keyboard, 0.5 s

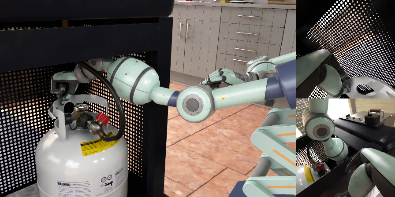R 196 288 906, -80 57 17, -59 -72 -36, 36, tips 15 12 124, 15 81 125, 6 44 74, -10 40 66. L -288 332 928, -33 94 11, 88 35 -33, 0, tips 11 -36 124, 18 -49 123, 6 -45 62, -11 -43 56. Camera 922, 1 32 95, 100 -3 0

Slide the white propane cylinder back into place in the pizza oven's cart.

L> a9 r1 s6 k1 q2 j2 thumb 1 -1 0
